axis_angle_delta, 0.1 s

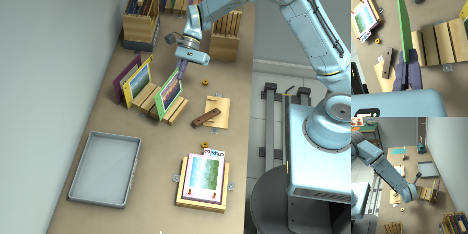R 569 -30 929, 21 80 -56, 91 -36 -18, 2. Camera 474 866 1859, 7 -62 -78, -99 -14 3

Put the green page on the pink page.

position: -1.1 2.7 1.3; rotation: 0.13 0.99 0.11 9.1; gripper: 0.0
